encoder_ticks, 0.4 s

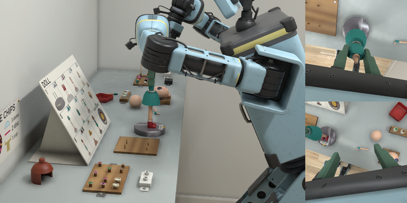R joints 126 62 -66 130 -82 93 -140, 421 -224 273, 38 21 -90, 50 -87 1, 80. L joints 128 13 -84 98 -77 97 -94, 433 -3 197, 0 0 -100, -1 -100 0, 34. Torso joints 410. Base. Camera 275 1758 657, 8 -95 -29, -99 -10 4
3487,2748,1296,3524,1119,3100,458,80,3502,2198,1094,3168,1168,3149,981,34,410,0,0,2048

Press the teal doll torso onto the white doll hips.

3486,2749,1296,3524,1119,3100,458,80,3502,2198,1094,3168,1168,3149,981,50,410,0,0,2048
